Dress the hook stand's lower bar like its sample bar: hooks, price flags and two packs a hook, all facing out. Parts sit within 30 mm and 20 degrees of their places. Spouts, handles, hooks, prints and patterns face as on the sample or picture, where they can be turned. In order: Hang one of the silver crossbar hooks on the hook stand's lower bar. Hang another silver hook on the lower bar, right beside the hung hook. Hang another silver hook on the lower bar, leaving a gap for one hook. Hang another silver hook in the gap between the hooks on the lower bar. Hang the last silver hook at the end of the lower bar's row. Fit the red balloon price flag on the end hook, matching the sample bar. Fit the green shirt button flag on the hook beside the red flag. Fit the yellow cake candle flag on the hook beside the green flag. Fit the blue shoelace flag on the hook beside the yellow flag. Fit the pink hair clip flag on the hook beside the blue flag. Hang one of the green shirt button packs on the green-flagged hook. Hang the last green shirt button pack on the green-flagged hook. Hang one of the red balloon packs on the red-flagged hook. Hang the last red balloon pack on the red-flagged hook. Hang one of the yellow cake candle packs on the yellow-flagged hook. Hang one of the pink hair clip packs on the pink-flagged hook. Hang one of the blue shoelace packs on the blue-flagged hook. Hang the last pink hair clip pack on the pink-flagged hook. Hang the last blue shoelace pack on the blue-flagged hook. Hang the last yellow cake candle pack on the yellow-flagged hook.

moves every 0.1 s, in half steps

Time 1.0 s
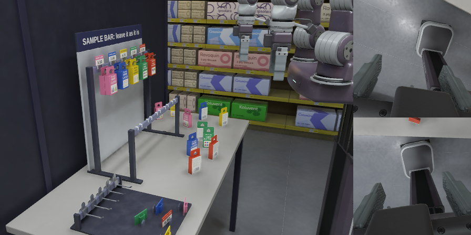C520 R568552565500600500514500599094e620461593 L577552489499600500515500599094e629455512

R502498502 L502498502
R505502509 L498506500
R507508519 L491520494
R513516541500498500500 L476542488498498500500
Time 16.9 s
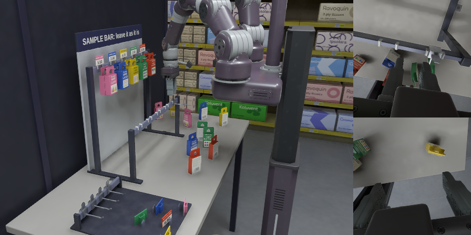C520 R560602660500600500535500594094e565476646 L496603611503600495535504594028e516495574

L492488381
L492488375
L491490375500500498500
L488494376
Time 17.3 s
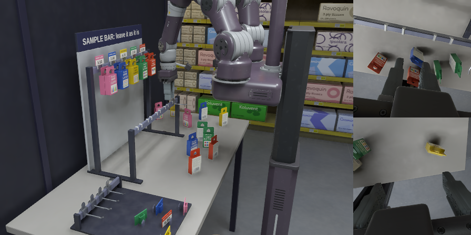C520 R560602660500600500535500594094e565476646 L493601585504600496535502594028e513484561

L484498376500500498500
Re500500498 L480502375e465478441
L476506376500500500500
L471510380502500500503
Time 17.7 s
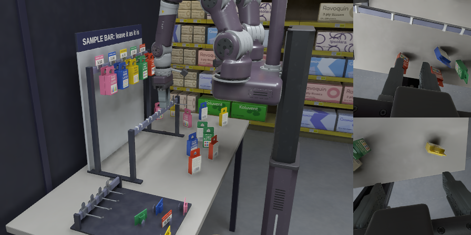C520 R560602660500600500535500594094e565476646 L489602558505600498535501594031e506480547

L467516381502500500500
L463520382
L459522384502500500500
L456528387
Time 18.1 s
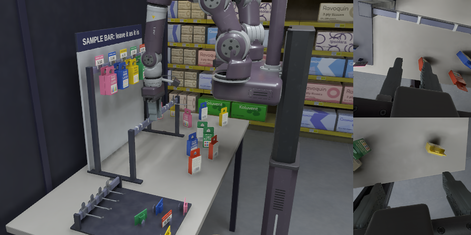C520 R560602660500600500535500594094e565476646 L480607534505600500535498594031e496482531

L451534390499500504500
L446540396499500504500
L442548401499500504500
L436556408499500504500
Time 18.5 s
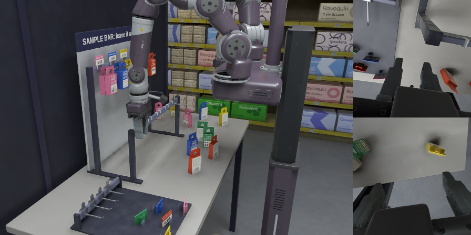C520 R559602660500600500535500594094e565476646 L468616512504600501535498594031e486491514

L431562415499500504500
L427570425
L426576435497500506500
L426576445
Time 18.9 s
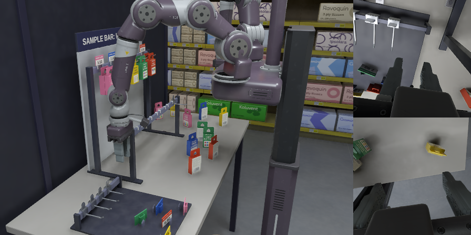C520 R559602660500600500535500594094e565476646 L452632497502600501535498594031e478508502

L430572456
L444558468
L463540480499500504500
L479522490
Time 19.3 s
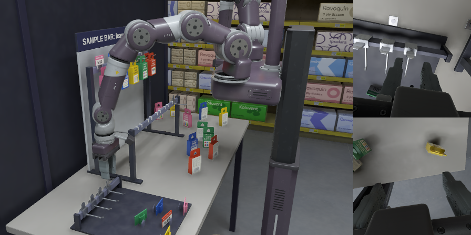C520 R559602660500600500535500594094e565476646 L441643491501600501535499594031e473524497

hold
hold
hold
hold
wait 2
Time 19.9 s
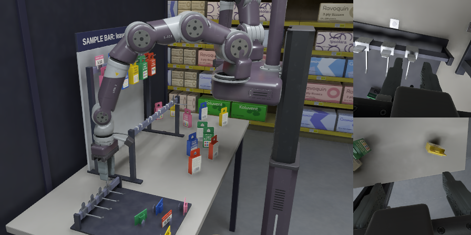C520 R559602660500600500535500594094e565476646 L441643491500600501535499594031e473525497

hold
L502498502
hold
hold
hold
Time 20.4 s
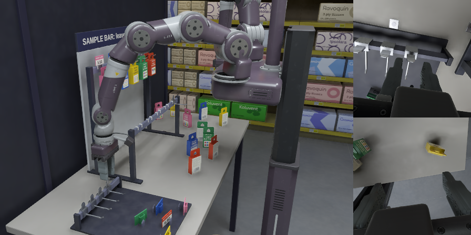C520 R559602660500600500535500594094e565476646 L441643492500600501535499594031e473525498

L500506498500498502500
L498514500498498502500
L498526500498498500500
L500532500
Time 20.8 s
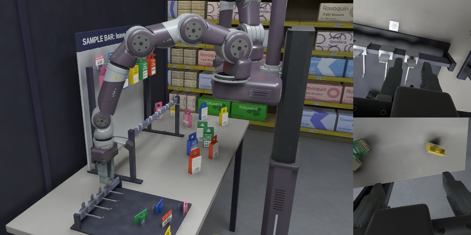C520 R559602660500600500535500594094e565476646 L440648492500600500533500594031e473528498

L502528500
L500518500
L500508500
hold
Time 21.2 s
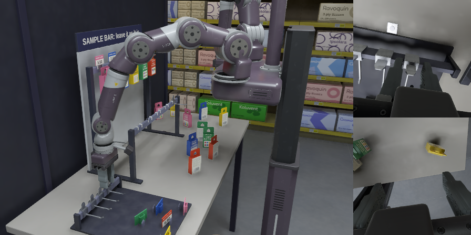C520 R559602660500600500535500594094e565476646 L440652492500600500533500594031e472533498

hold
L502498500500500500469
hold
hold
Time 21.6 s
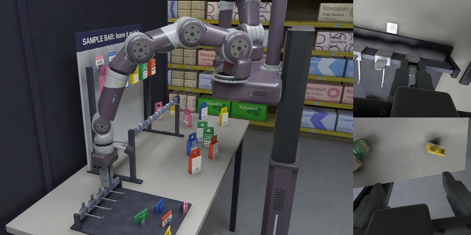C520 R559602660500600500535500594094e565476646 L440652492500600500533500594014e472533498

L502498498
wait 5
L504498501
hold
hold
hold
L504484499
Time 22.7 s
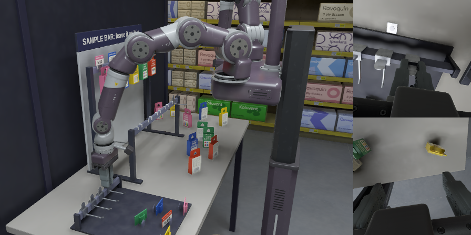C520 R559602660500600500535500594094e565476646 L440651492500600500534500594014e472533498

L504466499
L506444499
L510428502
L529422507
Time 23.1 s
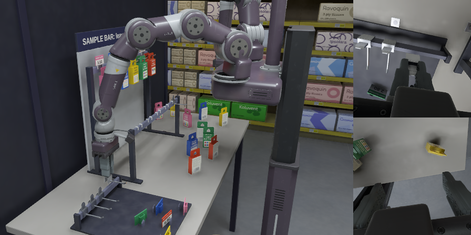C520 R559602660500600500535500594094e565476646 L442639492499600500533501594014e473522498

L550422514
L564416527
L573410539
L572412553
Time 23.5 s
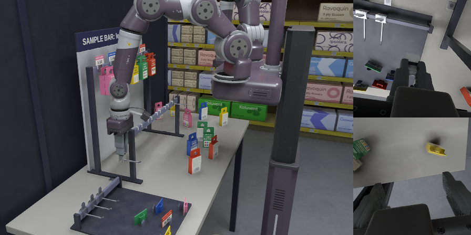C520 R559602660500600500535500594094e565476646 L456621498499600499533501594014e480502502

L568416564
L560424575501500496500
L555430586
L547438595
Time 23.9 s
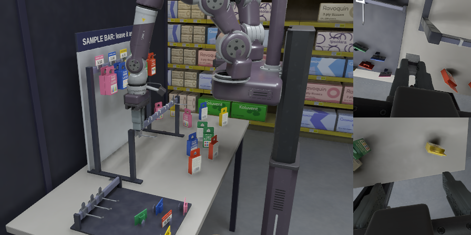C520 R559602660500600500535500594094e565476646 L468605516500600499533501594014e491484513

L542446602
L537452608
L532456611500502498500
L532464615
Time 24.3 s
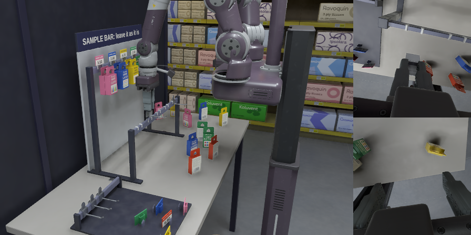C520 R560602660500600500535500594094e565476646 L476595539501600498534502594014e502475528

L531472617
L529478620
L527488620
L527498620502500500500
